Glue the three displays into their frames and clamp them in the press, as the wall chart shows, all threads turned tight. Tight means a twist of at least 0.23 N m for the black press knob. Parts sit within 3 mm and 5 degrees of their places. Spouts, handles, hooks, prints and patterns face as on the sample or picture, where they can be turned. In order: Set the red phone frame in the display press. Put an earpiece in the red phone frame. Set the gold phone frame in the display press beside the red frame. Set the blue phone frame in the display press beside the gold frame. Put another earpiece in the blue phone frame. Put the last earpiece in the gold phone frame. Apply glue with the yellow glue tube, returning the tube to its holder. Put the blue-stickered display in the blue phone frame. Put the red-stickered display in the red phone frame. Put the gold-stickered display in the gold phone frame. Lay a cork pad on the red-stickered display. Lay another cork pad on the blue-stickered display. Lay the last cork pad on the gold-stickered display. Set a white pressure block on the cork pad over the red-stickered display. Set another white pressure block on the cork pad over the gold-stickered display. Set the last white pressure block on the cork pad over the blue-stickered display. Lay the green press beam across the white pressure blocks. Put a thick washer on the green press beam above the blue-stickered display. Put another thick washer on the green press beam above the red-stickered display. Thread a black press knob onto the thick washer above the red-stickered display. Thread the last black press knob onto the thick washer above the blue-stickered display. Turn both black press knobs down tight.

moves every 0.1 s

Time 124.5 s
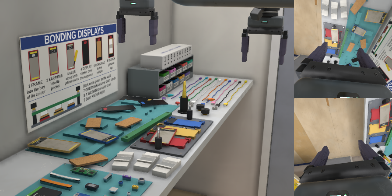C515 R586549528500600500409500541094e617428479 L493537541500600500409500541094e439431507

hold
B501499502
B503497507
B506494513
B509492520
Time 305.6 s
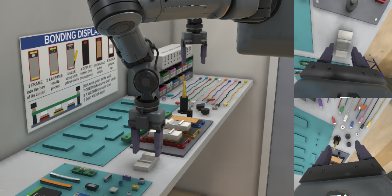C515 R549571643500600500598500520074e611485677 L501612505500600500593500464057e485506443

L500505500
L500510500
L500514501
L500515501
L500512500
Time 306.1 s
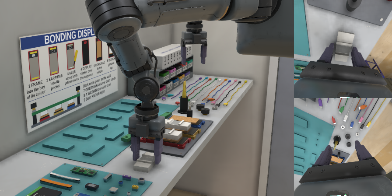C515 R549571643500600500598500520074e611485677 L501617505500600500593500464057e484509444

L500507500
hold
hold
L500500500500500500483
hold
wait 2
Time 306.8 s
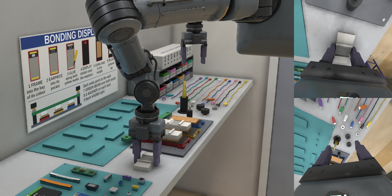C515 R549571643500600500598500520074e611485677 L501619505500600500593500464044e484510445

hold
L500500500500500500493
L500500500500500500493
L500500500500500500504
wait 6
L500495500
L500489500
L500480500
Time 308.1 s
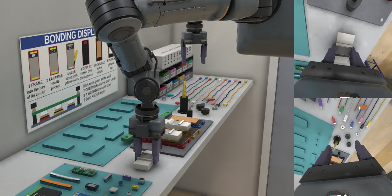C515 R549571643500600500598500520074e611485677 L501617505500600500593500464043e484509444

L501472502500499500500
L503464508499496500500
Re500499500 L506459516499492500500e493477514
L510462527500487500500e488478529
L515469535500482500500e484480542
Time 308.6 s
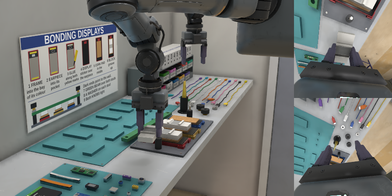C515 R549572643500600500598500520074e611485677 L504598512500600500597500476043e482499449

L518478542500478500500
L519487548500475500500e486486564
L521495548500474499500e492487567
L521498548500475500500e497494565
L520502548500475500500e501503560
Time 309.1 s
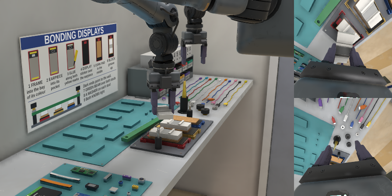C515 R549571643500600500598499520074e610485677 L514591538500600499598500521043e476492484

L520506548501474500500e507501559
L520509547501474500500e512498558
L519511547500475500500e514504554
L519513547500476500500
L520514546501476500500
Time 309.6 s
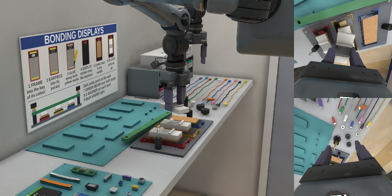C515 R549571643501600500598499520074e610485677 L524595562500600499579500561043e482496515

L519517544501476500500
L518519542500477500500
L516519537500481500500
L512518529501485501500
L507515517501490501500
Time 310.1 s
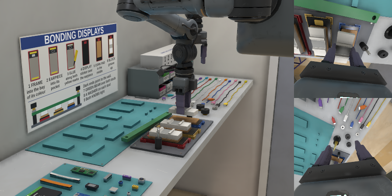C515 R549571643501600500598499520074e610485677 L534605584501600499548500588043e493507534

L503510508500495500500
L501505503
L501502501
hold
L499500500
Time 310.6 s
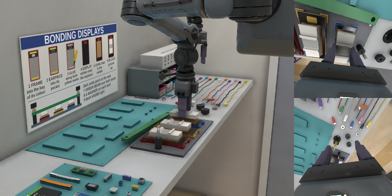C515 R549571643500600500598499520074e611485677 L536609588500600499542501591043e495510536

hold
hold
hold
L501501500501499501500
L501502500
L501504500
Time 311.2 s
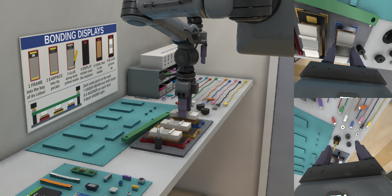C515 R549571643500600500598500520074e611485677 L536610588500600500541500591043e495510536

L500505500
L500505500
L500504500500500500510
L500502500500500500509
hold
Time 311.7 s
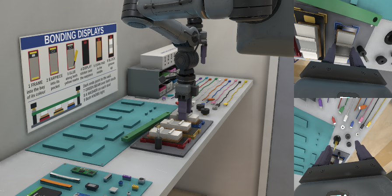C515 R549571643500600500598500520074e611485677 L536612588500600500541500591043e495512536

hold
hold
hold
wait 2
L500495500
L499490500500499500500
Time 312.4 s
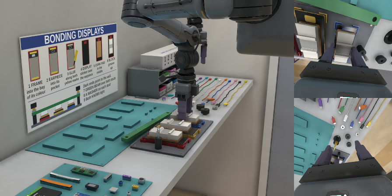C515 R549571643500600500598500520074e611485677 L536611588500600500541500591052e495511536

L494483498501493500500
L487479495501485500478
L477481490501472499500e485480482
L467486486501460498500e481482475
L461491484501454498500
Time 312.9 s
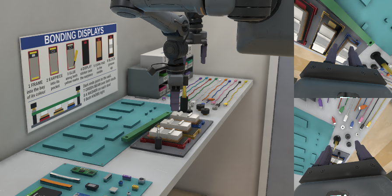C515 R549571643500600500598500520074e611485677 L524601583500600502491498600031e488504527

L460496483501452498500
L461501483500451498500
L462505484500452497500
L467511487501460497500
L473515489500468498500e494509480
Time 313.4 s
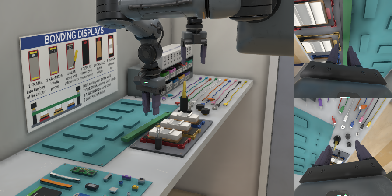C515 R549571643500600500598500520074e611485677 L505603575502600504423499563030e480510508

L485514494500481499500e498507492
L494510498500492500500
L498506499
L499503499
L500501500
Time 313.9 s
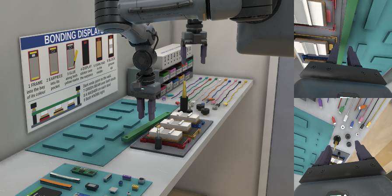C515 R549571643500600500598500520074e611485677 L501608573503600505412500548030e479512505

hold
hold
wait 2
L500504501499500502500
L500509501498500504500
L501513502497499504500
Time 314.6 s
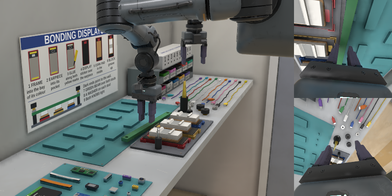C515 R549571643500600500598499520074e610485677 L501611574499600502412498548030e480513507

L501514501497499504500
L500512500
L500507500
L499503500
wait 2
L500500500500500500488
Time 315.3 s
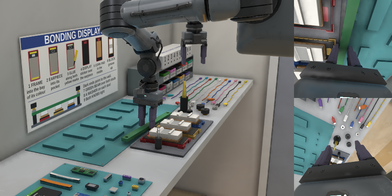C515 R549571643500600500598500520074e611485677 L501615574496600500412497547030e481516511

hold
hold
hold
hold
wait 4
L500500500500500500490
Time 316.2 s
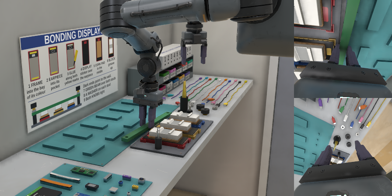C515 R549571643500600500598500520074e611485677 L501615574496600500412497547024e481516511

hold
hold
L500496500
L501490500
L503481499e497484498
L508474497e497475500
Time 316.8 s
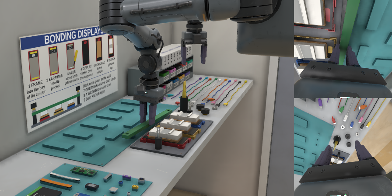C515 R549571643500600500598499520074e611485677 L501613574496600500412497547024e481513511

L516470492501499500500e497471499
Re500500500 L524470488501498500500e498468499
L529474485500497499500e499472499
L532479484500497499500e502473503
L532486484500498499500e504481506
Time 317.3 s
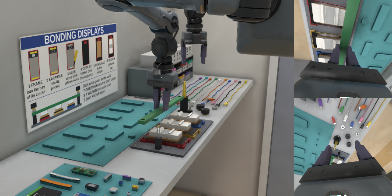C515 R549571643500600500598500520074e611485677 L515597567496600501410496543024e480497511

L528493485500498499500e503493505
L519499491
L510503496
L504504499501500500500
hold
